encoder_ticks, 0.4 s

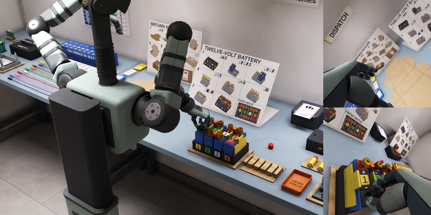R joints 139 -10 40 134 56 -2 82, 385 -151 117, 2 -1 -100, 64 -77 2, 11, tips 16 26 104, 20 50 105, 5 50 104, -9 36 47. L joints 170 60 50 103 84 -19 -53, 433 361 401, 0 0 -100, -100 0 0, 81, tips 13 10 103, 18 -89 104, 3 -89 105, -11 -90 102. Torso joints 740. Base. Camera -856 -1017 1087, 66 57 -50, 63 -78 -6
3626,1930,2499,3574,2688,2029,2983,11,16,26,104,20,50,105,5,50,104,-9,36,47,3977,2726,2620,3218,3005,1830,1444,81,13,10,103,18,-89,104,3,-89,105,-11,-90,102,740,0,0,2048

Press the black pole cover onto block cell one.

3623,1931,2497,3573,2682,2028,2980,0,15,42,98,19,45,103,5,44,101,-9,37,47,3976,2723,2621,3214,3004,1828,1443,81,13,10,103,18,-89,104,3,-89,105,-11,-90,102,739,0,0,2048
